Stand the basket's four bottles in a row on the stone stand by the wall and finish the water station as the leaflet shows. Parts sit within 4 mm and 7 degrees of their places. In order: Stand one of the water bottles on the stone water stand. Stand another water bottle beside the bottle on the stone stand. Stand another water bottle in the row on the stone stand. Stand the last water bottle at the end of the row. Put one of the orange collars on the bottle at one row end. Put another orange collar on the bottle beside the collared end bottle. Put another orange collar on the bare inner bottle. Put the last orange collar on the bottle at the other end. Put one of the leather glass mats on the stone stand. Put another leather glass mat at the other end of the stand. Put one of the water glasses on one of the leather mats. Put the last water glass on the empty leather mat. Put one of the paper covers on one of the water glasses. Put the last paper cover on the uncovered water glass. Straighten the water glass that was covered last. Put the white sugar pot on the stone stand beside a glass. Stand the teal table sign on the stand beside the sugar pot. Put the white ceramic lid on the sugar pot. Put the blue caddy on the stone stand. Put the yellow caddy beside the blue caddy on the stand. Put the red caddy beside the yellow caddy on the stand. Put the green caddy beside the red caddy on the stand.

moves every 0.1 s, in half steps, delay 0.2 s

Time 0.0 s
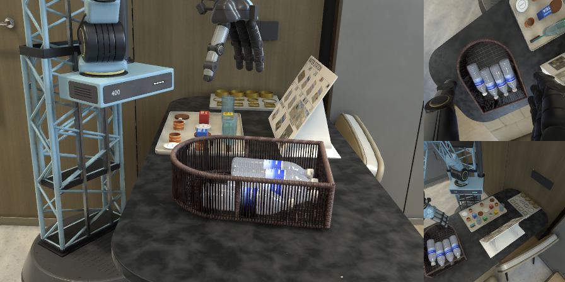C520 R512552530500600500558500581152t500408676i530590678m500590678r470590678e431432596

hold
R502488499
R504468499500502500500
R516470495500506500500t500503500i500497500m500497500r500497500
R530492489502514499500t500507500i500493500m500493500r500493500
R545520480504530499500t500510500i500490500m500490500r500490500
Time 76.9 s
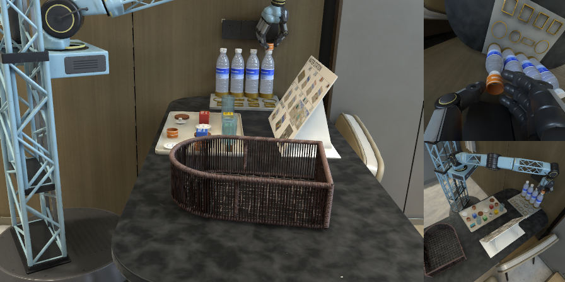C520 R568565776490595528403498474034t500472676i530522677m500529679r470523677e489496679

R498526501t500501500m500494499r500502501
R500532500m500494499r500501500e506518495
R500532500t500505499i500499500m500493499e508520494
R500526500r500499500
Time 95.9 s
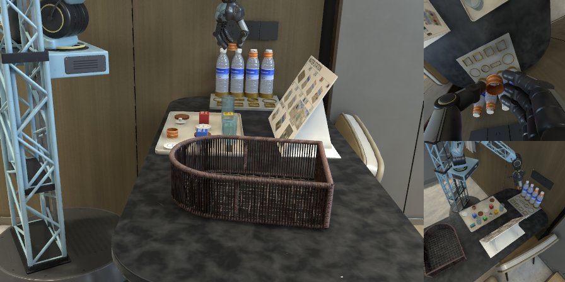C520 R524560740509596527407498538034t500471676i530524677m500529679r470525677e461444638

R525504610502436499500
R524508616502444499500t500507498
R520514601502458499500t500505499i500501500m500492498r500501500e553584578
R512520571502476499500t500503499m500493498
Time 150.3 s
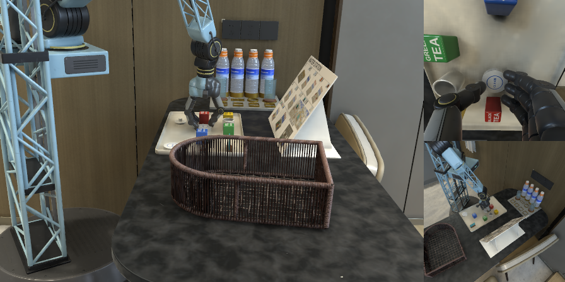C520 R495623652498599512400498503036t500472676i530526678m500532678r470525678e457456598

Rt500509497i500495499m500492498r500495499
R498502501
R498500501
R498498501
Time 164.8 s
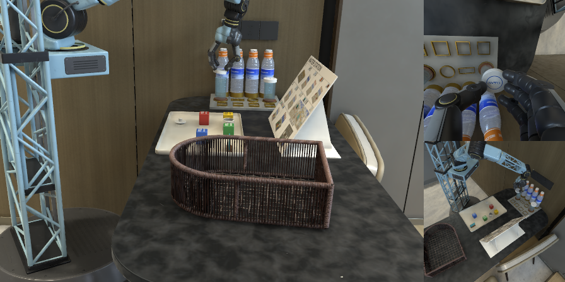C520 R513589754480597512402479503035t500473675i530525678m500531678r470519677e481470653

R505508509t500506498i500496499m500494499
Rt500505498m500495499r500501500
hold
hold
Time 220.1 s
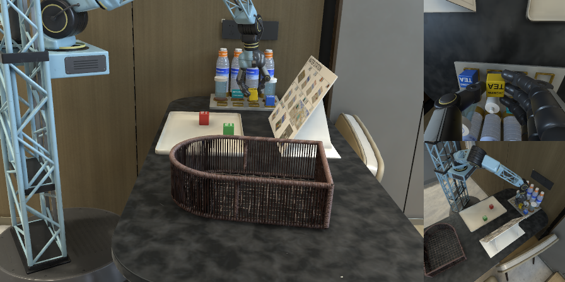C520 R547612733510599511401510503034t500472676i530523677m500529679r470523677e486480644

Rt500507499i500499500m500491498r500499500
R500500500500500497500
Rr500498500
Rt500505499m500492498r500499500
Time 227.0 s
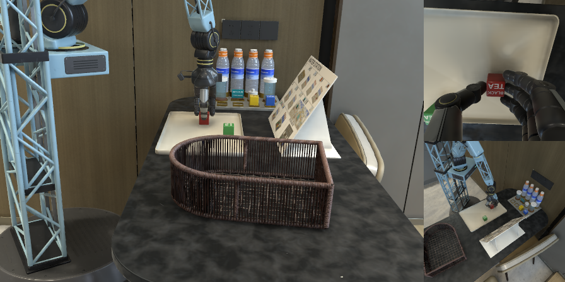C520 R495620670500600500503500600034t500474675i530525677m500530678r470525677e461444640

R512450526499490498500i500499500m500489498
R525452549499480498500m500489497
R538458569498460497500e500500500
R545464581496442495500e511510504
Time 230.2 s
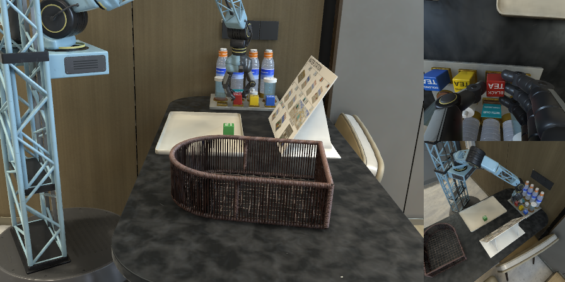C520 R531615733502599512400502502033t500473676i530522677m500529679r470522677e486479642

R502504506492500506500t500505499i500501501m500492498
R502504503494500505500m500493498r500501501
R504504502495500506500m500492498
R502502503495500506500
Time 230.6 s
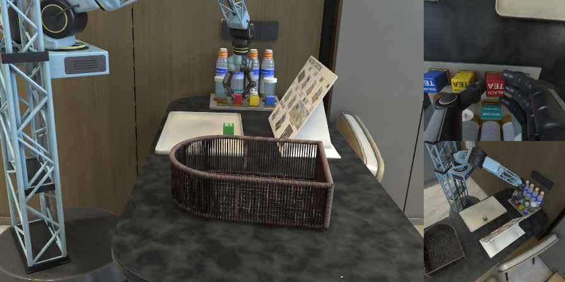C520 R531616733497600507400497502033t500472676i530523677m500529678r470522677e487482645

R502504506494500505500t500505499m500493498
R504504505494500505500t500503499i500501500m500495499
R504504505495500504500t500501500i500501500m500498500
Rt500499500m500501500
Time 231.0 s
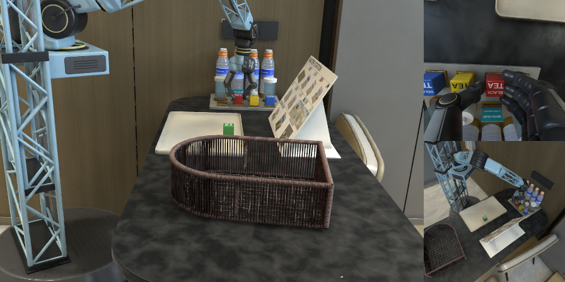C520 R532617734493600503400493502034t500472676i530523678m500529678r470523678e489485648

R498500501498500501500r500501500
R498500501498500501500t500499500i500501500r500502500
Rt500499500i500502500m500501500
R498498501t500496500i500504500m500503500r500504500
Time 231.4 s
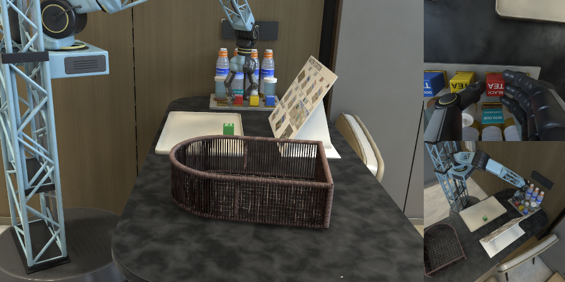C520 R532617734491600501400491502037t500471676i530524678m500531679r470523678e489486650

Rt500493499i500506500m500505499r500506500
Rt500495499m500503499r500506500
Ri500504500m500500499
Rt500499500m500498500
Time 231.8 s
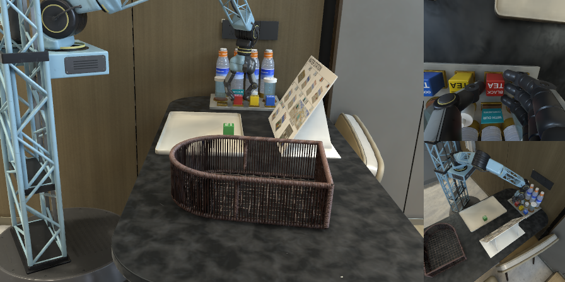C520 R532617735491600501400491502044t500467676i530529678m500534678r470528678e489485650

Rr500501500
R499496498t500498500i500502500m500500501r500503500
R498480494
R493462485500502500500
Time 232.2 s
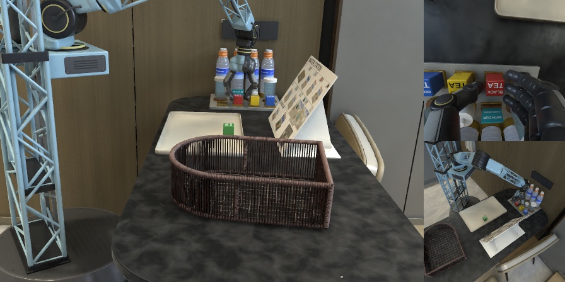C520 R532617735491600501400491502044t500466676i530532678m500533678r470532678e489485650

R488456461500508500500
R485458435500516500500
R485464405499534498500
R482468389499548498500e455434426
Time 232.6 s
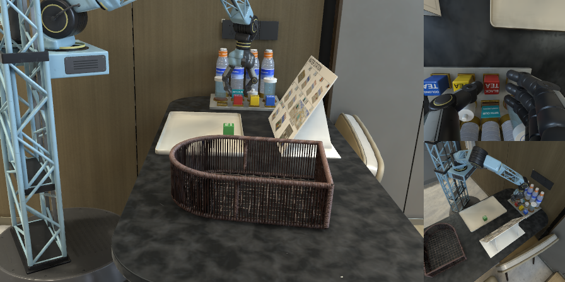C520 R530609727492600502401492508047t500464676i530533678m500534679r470534678e485476643

R481476381499558498500
R483482377499560498500
R483488377499562498500
R483490377497562500500
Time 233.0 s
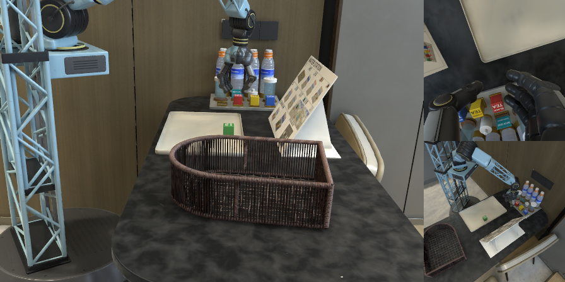C520 R526603703495600503411494546047t500464676i530533678m500534679r470534678e474462629

R484494375497560500500
R484498378497560500500
R483502377496560498500e456464463
R483504377496562498500e460470468
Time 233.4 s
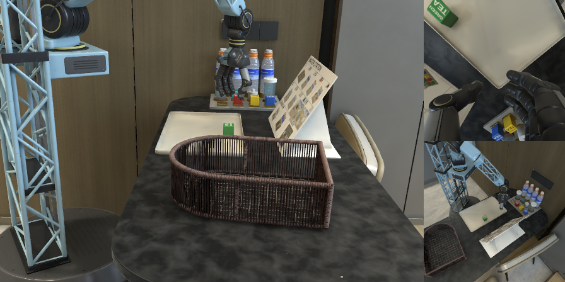C520 R522602676498600503441496580047t500464676i530533678m500534679r470534678e463451620

R485510377497562500500e465476474
R487514379496558501500e472482477
R486522384496550501500
R486530394497540500500
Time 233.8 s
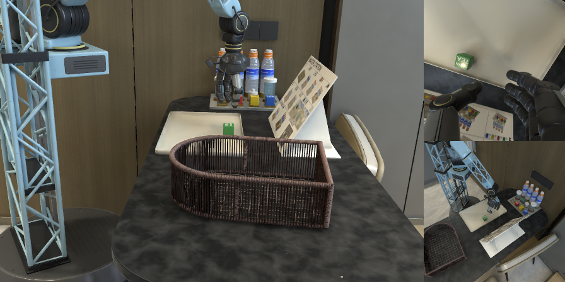C520 R519604650500600502482498598047t500464676i530533678m500534679r470534678e455445614

R489534425497524500500
R495532458497510500500
R499522483
R499510496500500500500
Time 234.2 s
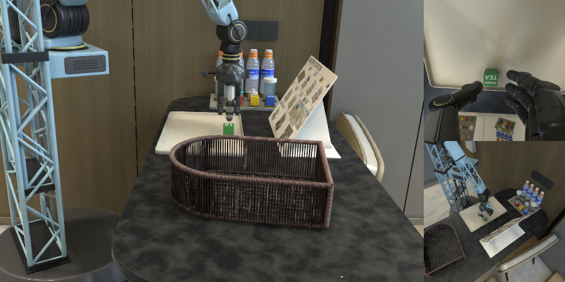C520 R517611634500600500502500600047t500464676i530533678m500534679r470534678e454447609

R499502498
hold
hold
R501516502
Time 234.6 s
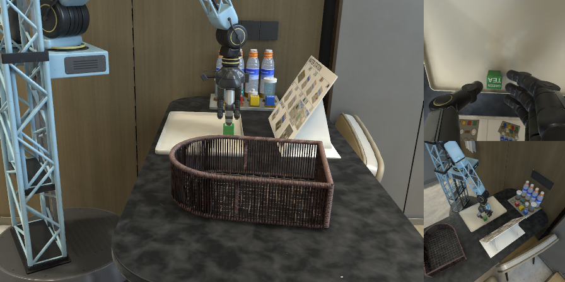C520 R517612633500600500502500600047t500464676i530533678m500534679r470534678e455448608

R501530502
R501536502
R500528500t500501500i500499500m500497499r500499500
R499518498t500504500i500496500m500494499r500496500
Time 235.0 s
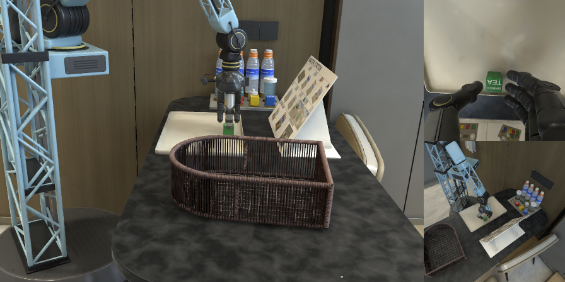C520 R517617633500600500502500600047t500464676i530533678m500534679r470534678e458451609

R500508500
Rt500504500i500496500m500495500r500496500
R498502501t500504500i500496500m500496500r500496500
Rt500504500i500496500r500496500
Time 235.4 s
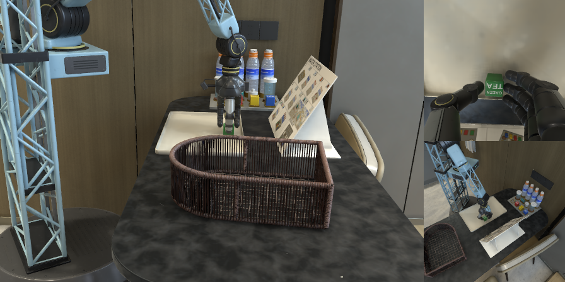C520 R517620633500600500502500600038t500467676i530530678m500528678r470530678e460452609

Rt500499500i500501500m500500501r500500501
Rt500503499i500501500m500498499r500501500
Rt500506498i500499499m500496498r500499499
R501496502t500509498i500496499m500494498r500497499
R501480504r500497499
R500460510i500497500m500493499r500497500
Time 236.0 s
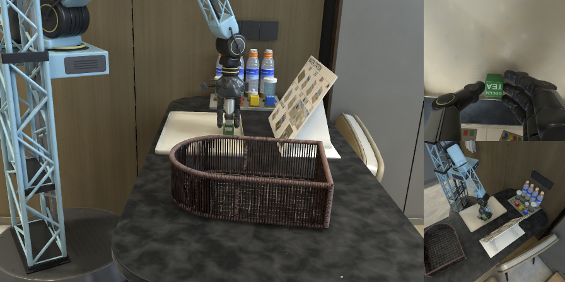C520 R517620633500600500502500600035t500470675i530527677m500528678r470527677e460452609

R497452532499494498500i500498500m500491498
R497456558499484498500t500506499i500498500m500490498r500498500
R497462591499468498500t500507499i500498500r500498500
R495468608496452498500
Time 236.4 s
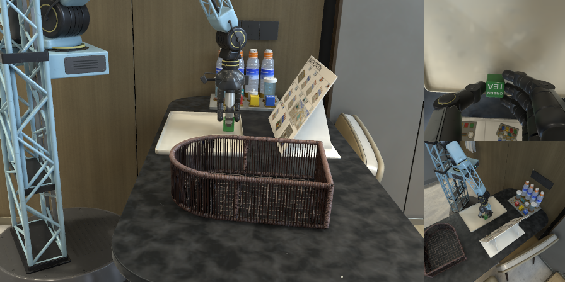C520 R517612638501600500499500600034t500472675i530524677m500529678r470524677e456447613

R494474619496442495500e505488549
R495480623498440494500t500508498i500498500m500488497r500498500e509494544
R495486623499440496500e513500543
R493488625501438494500t500506498i500499500m500490498r500499500e516504543
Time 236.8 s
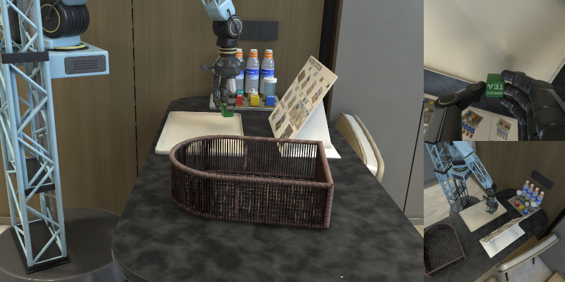C520 R516605664505600499459503591033t500473676i530522677m500529679r470522677e457444623

R493492625501438494500t500505499i500501500r500501500e519510541
R493496622502438493500t500504499m500491498e524514540
R495500623502438493500t500503499i500502500r500502500e529522538
R495502623502438493500t500503499m500492498e533526535
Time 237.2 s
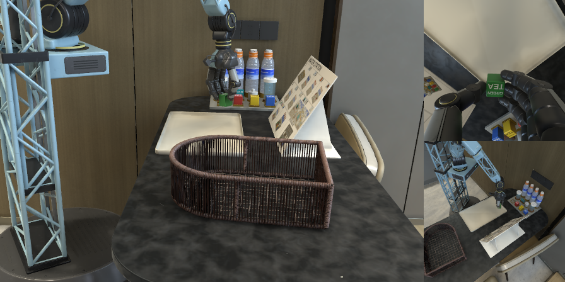C520 R515604687508600501427505568033t500472676i530521677m500529679r470522677e461446633

R495508623504440495500e535534536
R496512622505440494500t500505499m500490497e538542536
R494520616505448494500t500506498i500499500m500489497r500499500e541546539
R494528603505460496500t500507498
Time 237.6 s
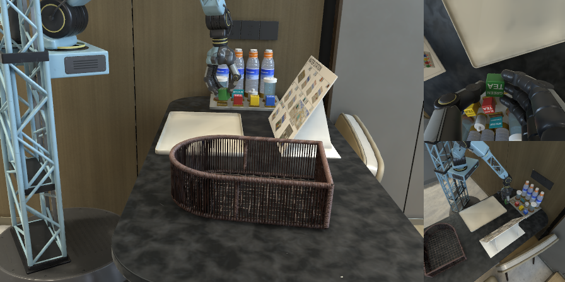C520 R514605713511599507405508529034t500472676i530523677m500529679r470523677e469453641

R497534574503476498500r500498500
R499532544502490499500i500499500m500489497r500499500
R499520518502498499500
R499510506t500506498m500490497
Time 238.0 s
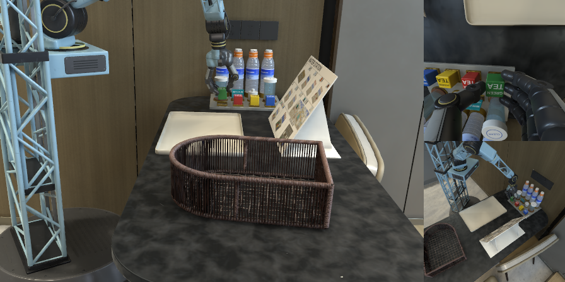C520 R513611733510599511401510504033t500472676i530522677m500528679r470522677e476461649

Rt500506499m500491498r500501500
Rt500505499i500501500
hold
hold
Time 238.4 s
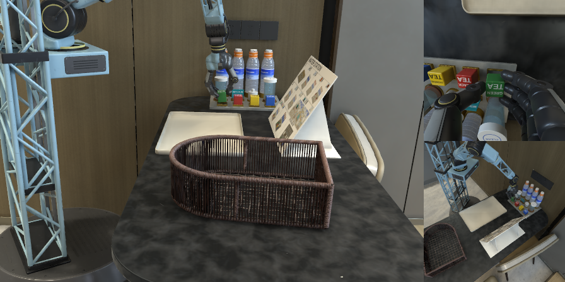C520 R513613734511599512401510503034t500472676i530522677m500528679r470522677e476462650

R502508499501498502500t500504499
R503514498502498503500
R501512494502498503500
R496506495
R495504496500500503500
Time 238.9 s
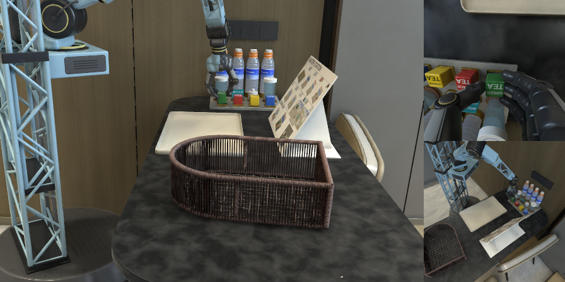C520 R513615734509599513400509502034t500471676i530522677m500528679r470523677e478464648

R499502498496500505500
R502502499494500505500
R501502502494500505500
R501502504494500505500
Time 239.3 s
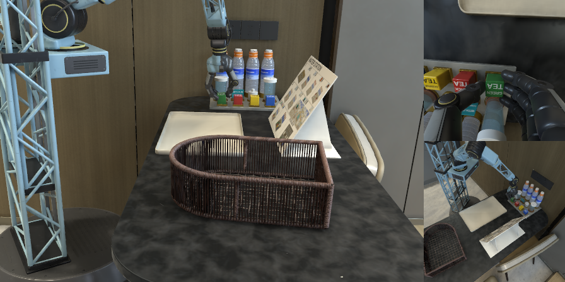C520 R513616733506599511400506502034t500471676i530522677m500528679r470523677e479466648

R502502503495500506500
R502504503495500506500
R502504503494500505500
R504504505494500505500
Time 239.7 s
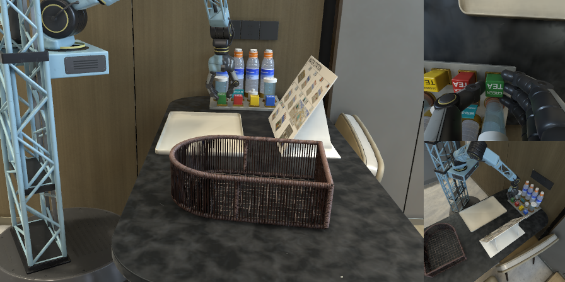C520 R513616734502600507400502502034t500471676i530522677m500528679r470523677e481469649

R504504505494500505500m500493498
R504504505495500504500t500502500m500498500
R502502503497500502500t500499500m500501500
R501500502i500501500r500501500
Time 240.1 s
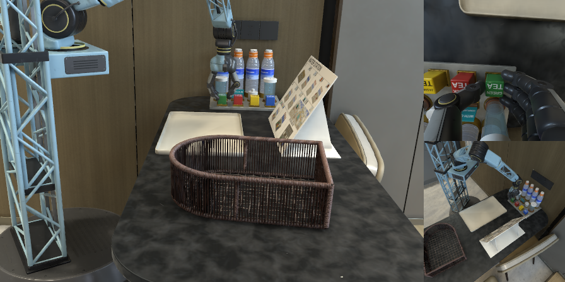C520 R514617735499600503400499502035t500471676i530522677m500528679r470523677e482472651

R501502502498500501500t500499500i500502500m500501500r500502500
R501500502t500499500i500502500r500502500
Rt500497500i500504500m500503500r500504500
Rt500495500i500504500m500505500r500504500
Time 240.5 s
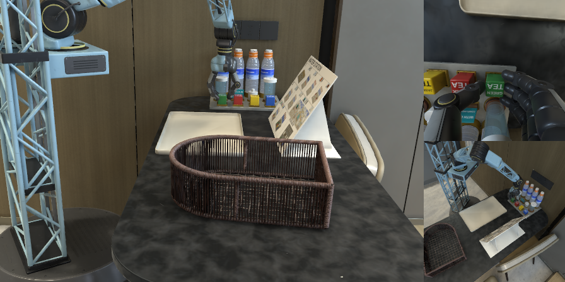C520 R514617735498600502400498502037t500470676i530524677m500530679r470524677e483473652

Rt500496499i500505500m500503499r500505500
Rt500498499i500504500
hold
R499496498t500499501i500503501m500501500r500503501
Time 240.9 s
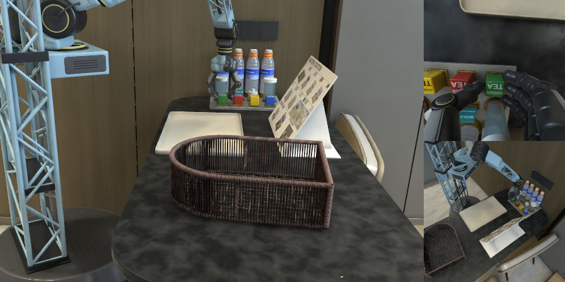C520 R514617735498600502400498502044t500466676i530529677m500533678r470529677e483473652

R500476497t500495501i500507501m500504500r500507501
R506450495t500492501i500510501m500507500r500510501
R521422484507500499500t500490500i500512500m500510500r500512500e478464449
R537404469514500499500t500488500i500512500m500511500r500512500e470458422
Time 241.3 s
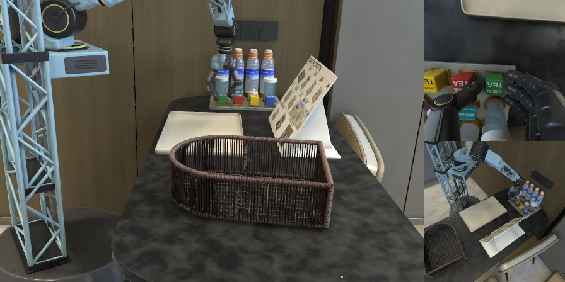C520 R515612734498600502400498502051t500462676i530535678m500537678r470535678e481469650

R552394452522502498500t500488500i500512500m500511500r500512500e455440419
R561398448526502498500t500489500i500511500m500510500r500510500e443430433
R563414448524500499500i500507500r500507500e453448440
R560436451517500499500
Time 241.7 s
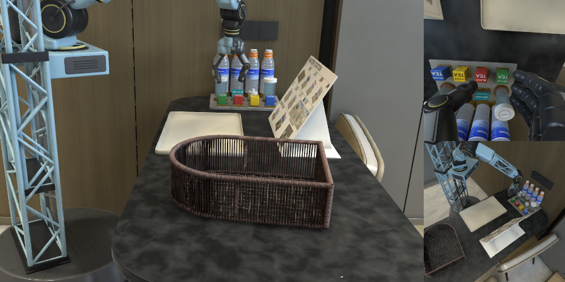C520 R524591726500599516400500502077t500449676i530549678m500549678r470549678e472457636

R545472463510500500500
R527500479
R511510494
R503506498
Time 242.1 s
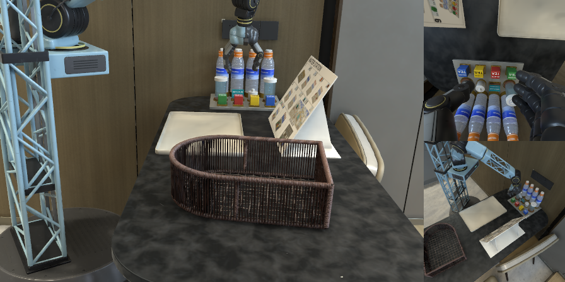C520 R534583719500597524400500502084t500445676i530553678m500552678r470553678e469456627

R500502497
hold
hold
hold
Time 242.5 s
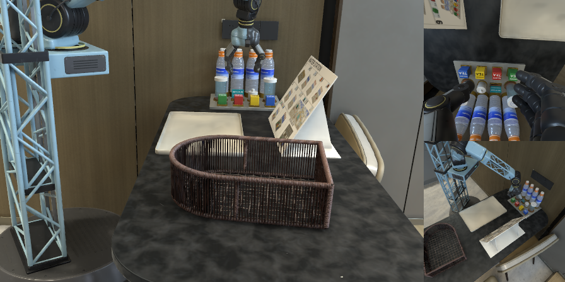C520 R534584718500597524400500502084t500445676i530553678m500553678r470553678e470457627

hold
hold
hold
hold
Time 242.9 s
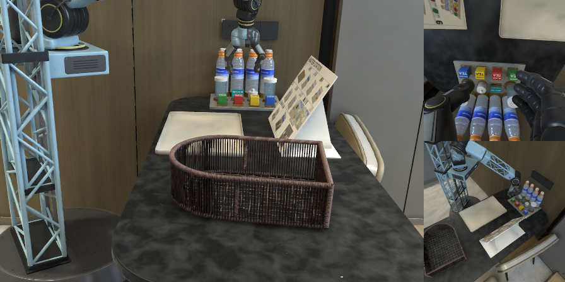C520 R534584718501597524400500502084t500445676i530553678m500553678r470553678e470457627

hold
hold
hold
hold
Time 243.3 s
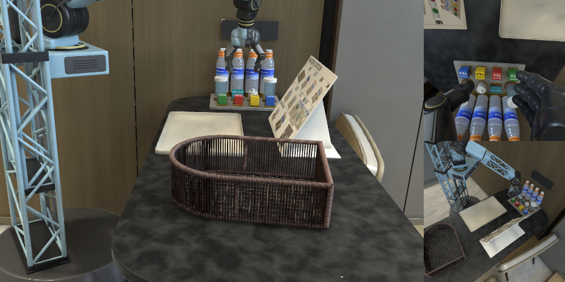C520 R534584718501597524400500502084t500445676i530553678m500553678r470553678e470457627

done
